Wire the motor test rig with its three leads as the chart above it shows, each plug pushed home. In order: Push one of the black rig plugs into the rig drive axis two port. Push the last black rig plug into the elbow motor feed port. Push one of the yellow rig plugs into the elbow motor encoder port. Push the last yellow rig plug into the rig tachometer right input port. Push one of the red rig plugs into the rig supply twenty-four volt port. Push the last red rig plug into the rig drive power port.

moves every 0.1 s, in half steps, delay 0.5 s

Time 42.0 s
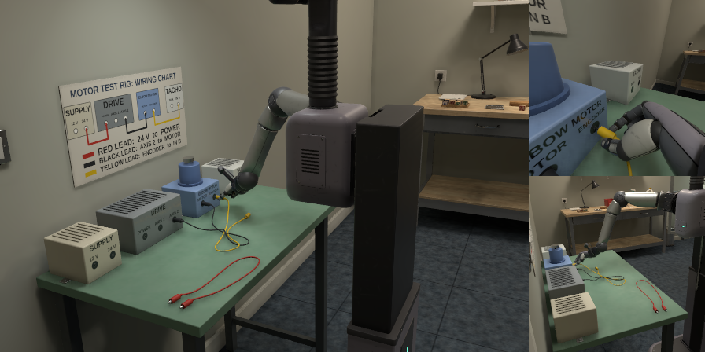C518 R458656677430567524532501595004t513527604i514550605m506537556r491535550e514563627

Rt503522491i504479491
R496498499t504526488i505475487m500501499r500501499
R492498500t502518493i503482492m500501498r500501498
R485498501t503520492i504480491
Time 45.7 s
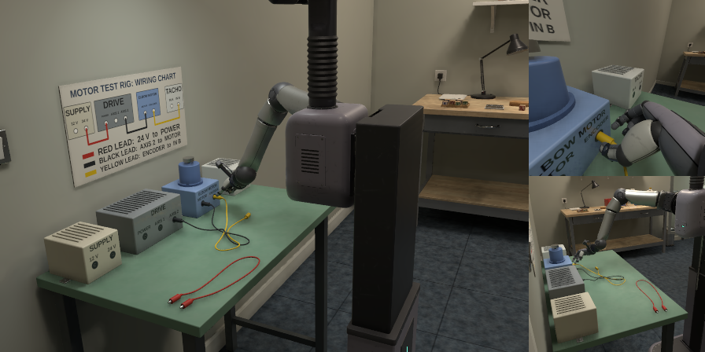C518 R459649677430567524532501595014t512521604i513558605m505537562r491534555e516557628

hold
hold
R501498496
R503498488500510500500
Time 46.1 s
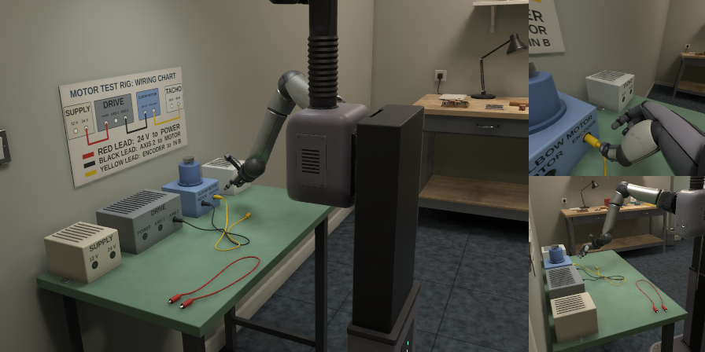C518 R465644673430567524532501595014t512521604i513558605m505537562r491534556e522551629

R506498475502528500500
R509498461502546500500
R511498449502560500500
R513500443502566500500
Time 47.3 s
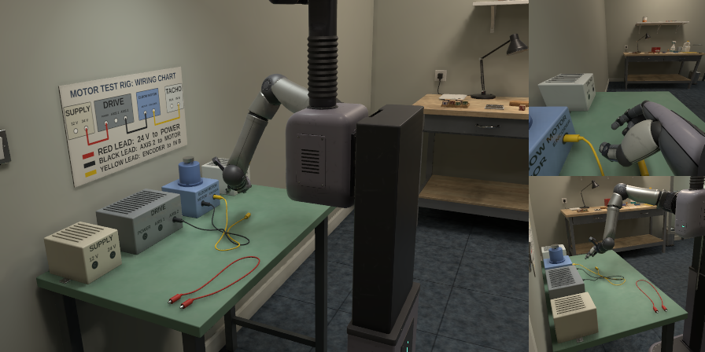C518 R470644660457566562582500557014t512520604i513558605m505537562r491534556e507554622

R512530447502572500500
R509530451500566500500
R510526457500558500500
R507520469500542500500
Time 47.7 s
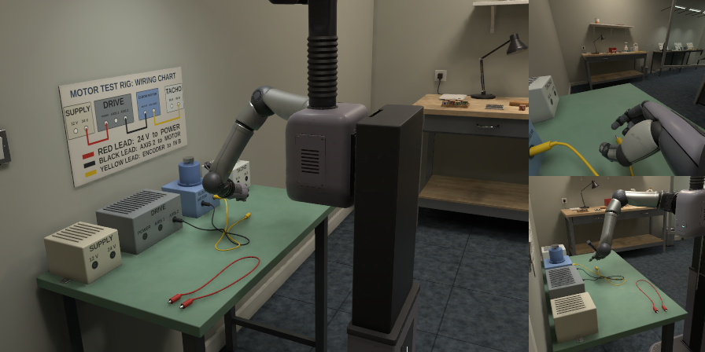C518 R473647653483565574597500523014t512520604i513558605m505537562r491534556e501560618

hold
R502502492500510500500
hold
hold
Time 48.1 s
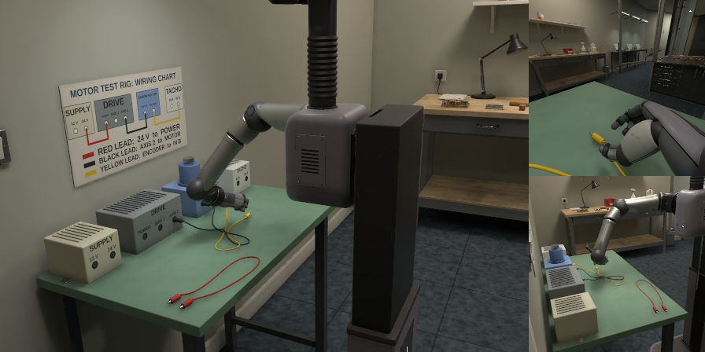C518 R476653643517565574597500478014t512520604i513558605m505537562r491534556e495574613

hold
hold
hold
R500498500
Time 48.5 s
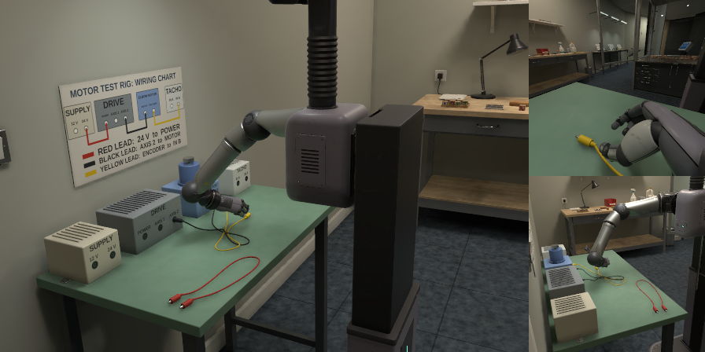C518 R476655641525565572594500467014t512520604i513558605m505537562r491534556e494577612

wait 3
R507506516502504500500
R515514536502508500500
R521524552502510500500
R522528556500510500500
R517530545500508500500
R512530529
R507530516
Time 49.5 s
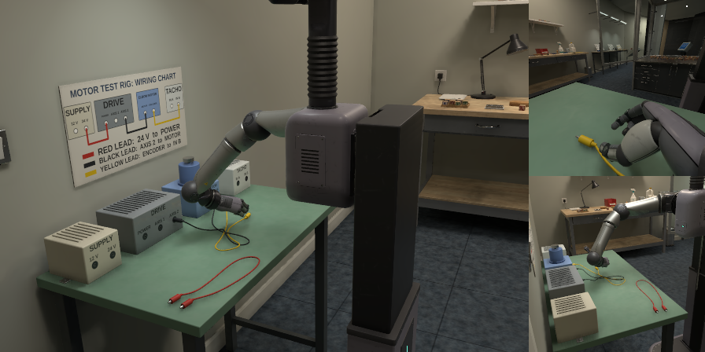C518 R477655643526564572594500466014t512520604i513558605m505537562r491534556e495579612

R504528509
R503520503
hold
R500502498
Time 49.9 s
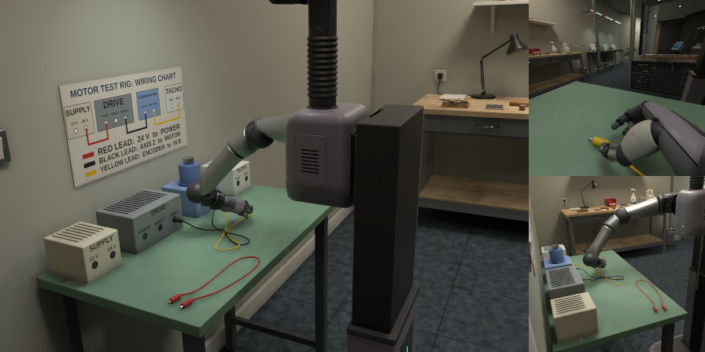C518 R480660651530564570592500461014t512520604i513558605m505537562r491534556e496584612

Rt500503500i499497500
hold
Ri500496500
Rt500503500i500496500
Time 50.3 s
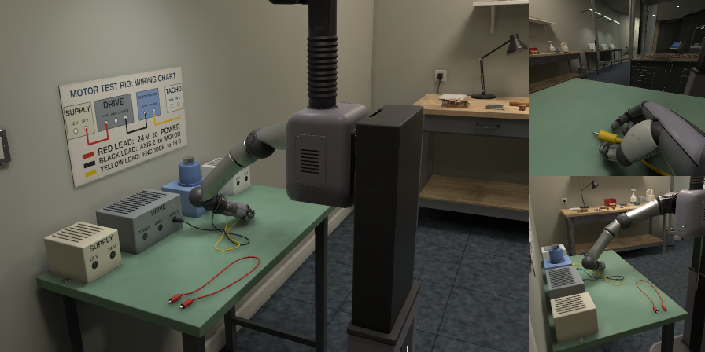C518 R481665654530564570592500460014t512520604i513558605m505537562r491534556e496591609

Ri501495500
Rt500503500i501496500
Ri501495500
Rt500503500i500496500
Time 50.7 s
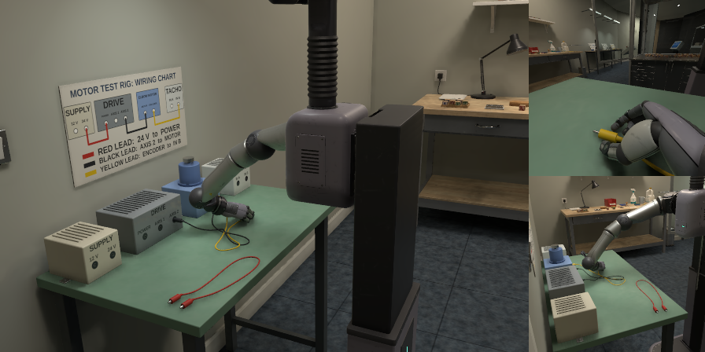C518 R481665654530564570592500461011t513523604i512556605m505537562r491534556e496591609

hold
Rt500502500i500497499
Rt500506498i501493497m500500498r500500498
Rt500509497i501490496m500500497
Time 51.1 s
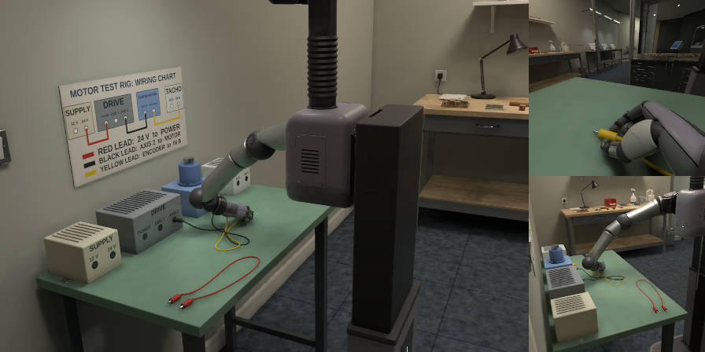C518 R481665654530564570592500461005t513525604i514551605m505537562r491534556e496591609

Rr500500497
Rt501510497i502491497m500500497
Rr500500498
Rt501510497m500500497r500500498
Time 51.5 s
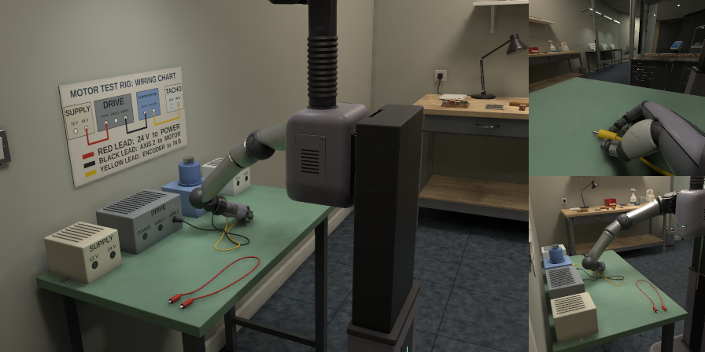C518 R481665654530564570592500461004t513526604i513549605m505537562r491534556e496591609

Ri501490496r500500498
Rm500500497r500500498
Rt501510497r500501498
hold
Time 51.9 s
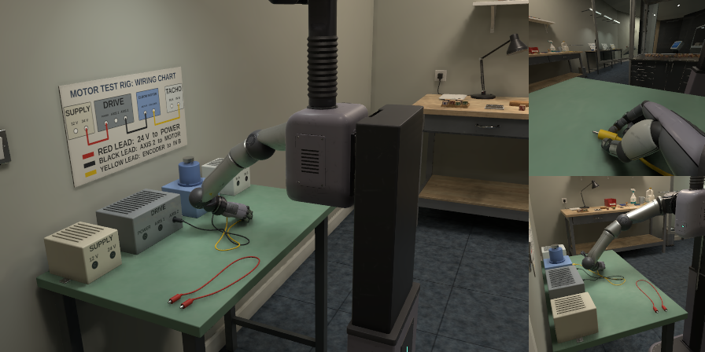C518 R481665654530564570592500461003t513527604i514548605m505537558r491534552e496591609

Ri502490497m500500498r500501498
R499498496
hold
hold
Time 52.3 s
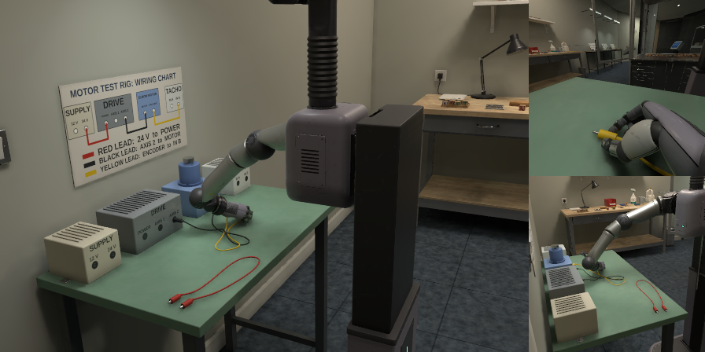C518 R481665654530564570592500461003t513527604i513548605m505537555r491535549e496591609

hold
R501482496
R500468498
R500454498
R502450498500502500500
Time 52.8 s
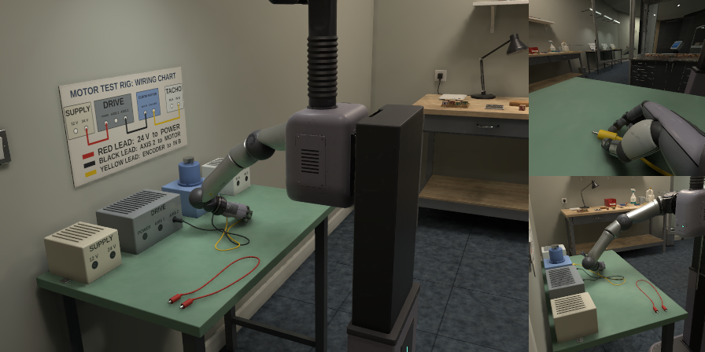C518 R481665654530564570592500461003t513527604i514548605m505537554r491535548e496591609

R502446498
R500446498
R500450498
R501456496
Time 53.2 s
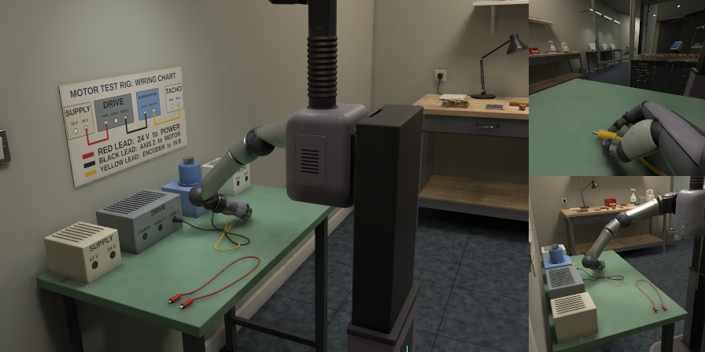C518 R481661654530564570592500461003t513527604i514548605m505537554r491535548e496587611

R500468498
R500482498
hold
hold
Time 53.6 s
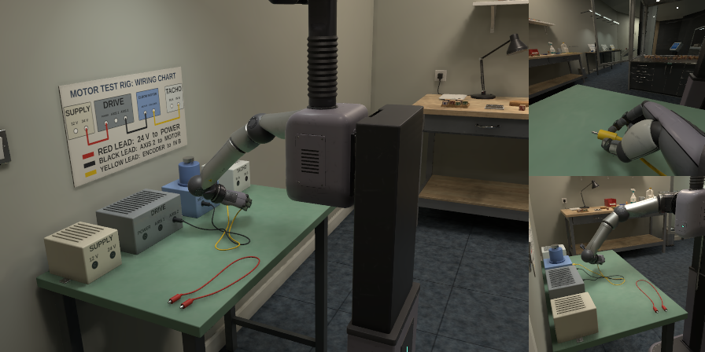C518 R481653654530565570592500460003t513527604i514548605m505537554r491535548e498578615

hold
hold
B500497500
B500487500
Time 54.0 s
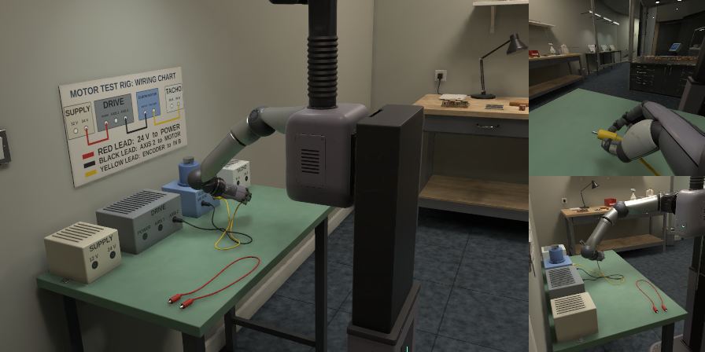C518 R481649654531564570592500460003t513527604i514548605m505537554r491535548e498575616

B500473499
B500460499
B500449498
B500441498
B500437498
B500436499
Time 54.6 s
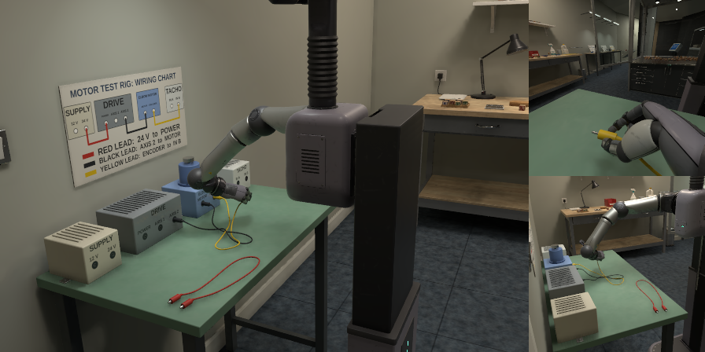C518 R482648656531564570592500460003t513527604i514548605m505537554r491535548e501575621

B499439498
Rt502511497m500501499r500501499 B499446498
B500456499
B500468499
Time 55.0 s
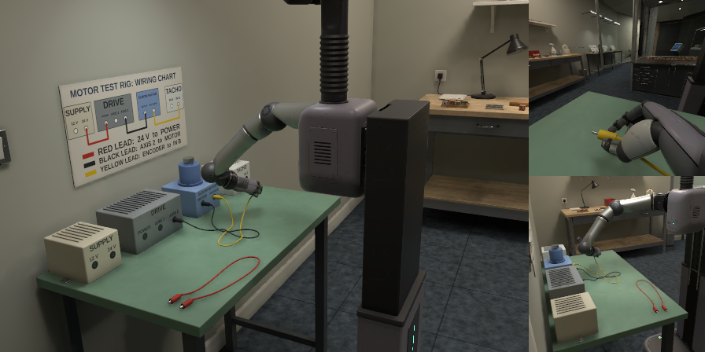C518 R494649677531564570591500459003t513527604i514548605m505537554r491535548e512575642

B500482499
hold
hold
hold
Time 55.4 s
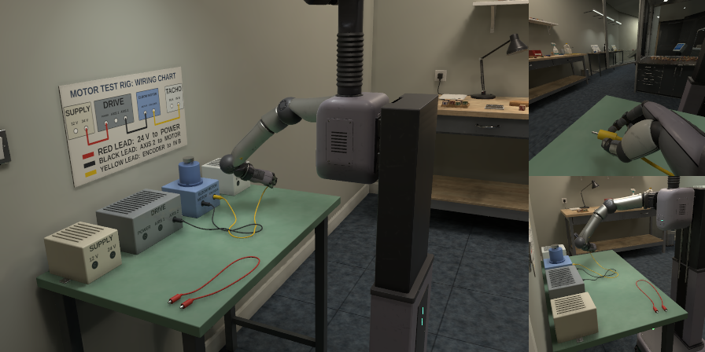C518 R505649697531565569591500459003t513527604i514548605m505538553r491536547e522575659

hold
hold
hold
hold
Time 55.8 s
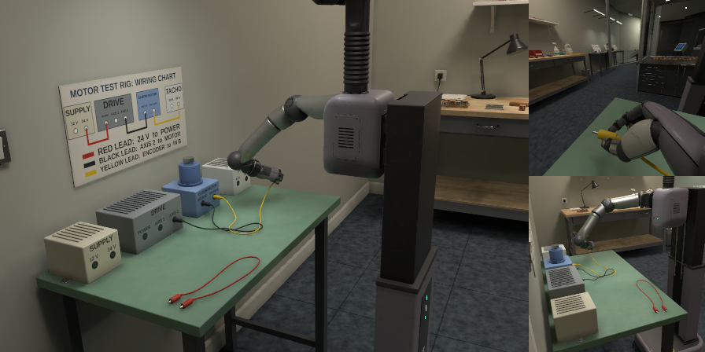C518 R509649704532564570591500459003t513527604i514548605m505538553r491536547e526575666

hold
R497494505500482500500
R493490513500462500500
R489486520500444500500
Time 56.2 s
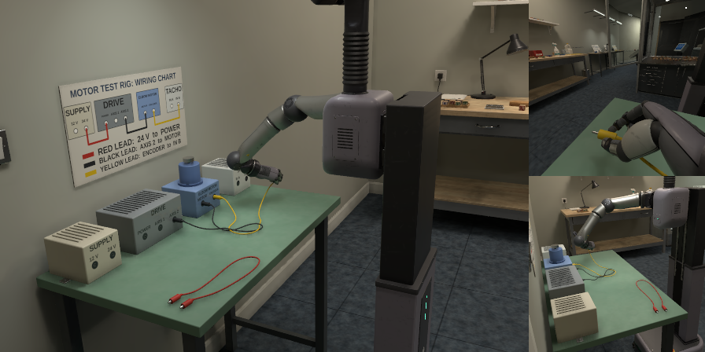C518 R509649704532565570591500459003t513527604i514548605m505538553r491536547e526575666

R487484524500434500500
R486486526500430500500
R486488528500430500500
R488492528500430500500
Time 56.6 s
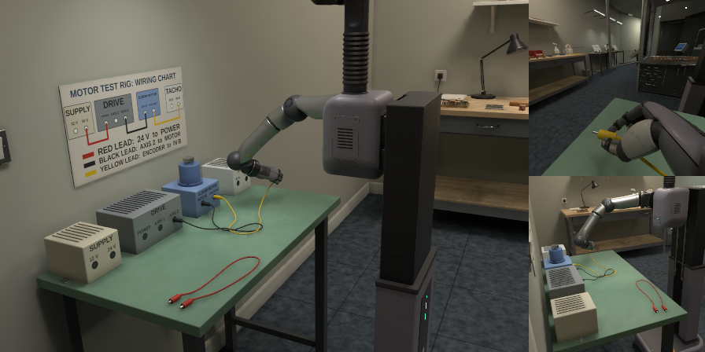C518 R509649705528565571593500463003t513527604i514548605m505538553r491536547e527573667

R488496528500430500500
R487500530500430500500
R485506530500430500500
R485510531500428500500
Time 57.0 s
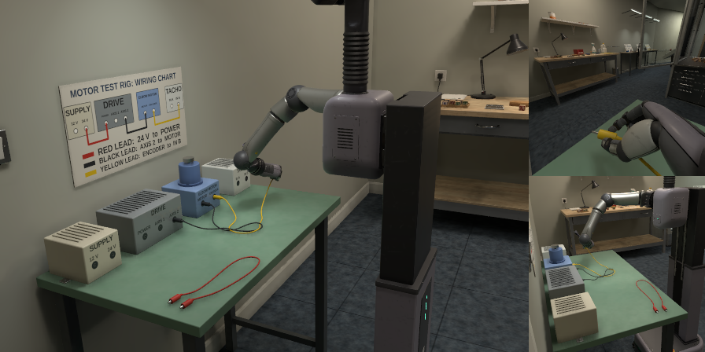C518 R506647710499564576600500501003t513527604i514548605m505538553r491536547e530564670

R485512531500428500500
R484516533500430500500
R482518535500434502500
R475522531500450500500
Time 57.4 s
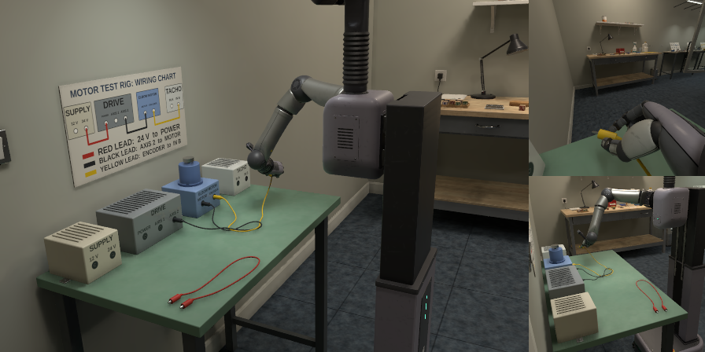C518 R502646715468564570591500541003t513527604i514548605m505538553r491536547e535558673

R467524530500468500500
R459526526
R458524521
R472516514
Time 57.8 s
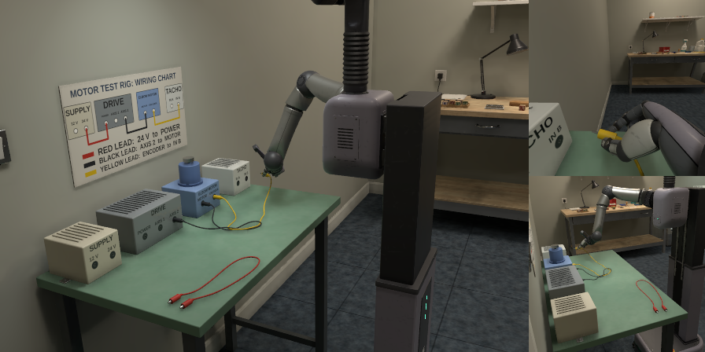C518 R498649721443564551566500575003t514527604i514548605m505538553r491536547e540557676

hold
hold
hold
hold
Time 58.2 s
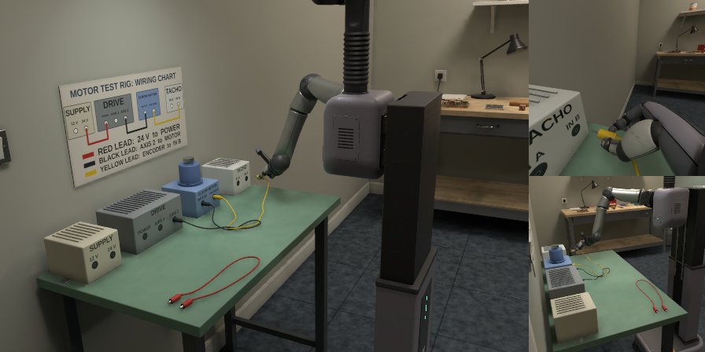C518 R492654725434565539551500586003t514527604i514548605m505538553r491536547e539562676

R498498498
hold
R493498505
R486498509500500498500
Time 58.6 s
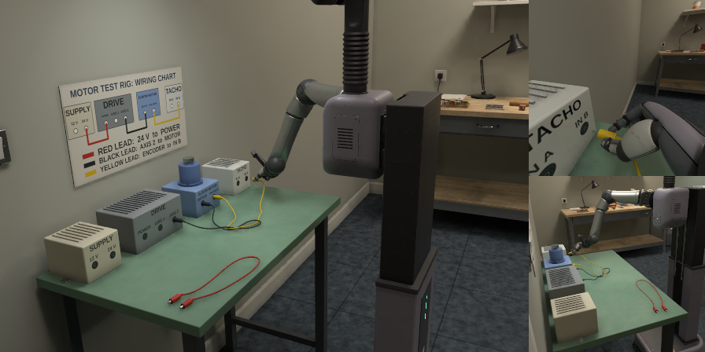C518 R490655727434564539551500586003t514527604i514548605m505538553r491536547e538563675

R481498512
R482498508
R484498507
R487496505
R491496504
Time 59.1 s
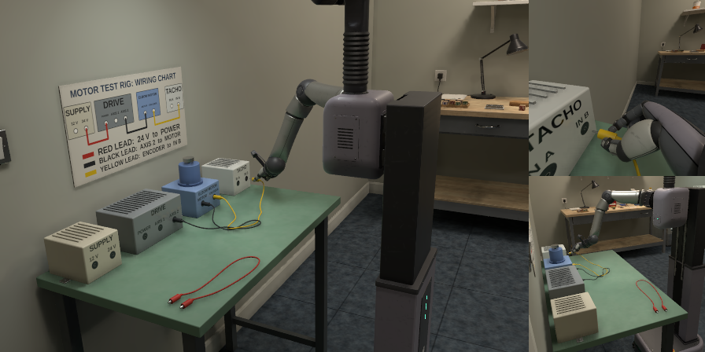C518 R489655727434565539551500586003t514527604i514548605m505538553r491536547e537564675

hold
hold
hold
Rt502513496i501487495
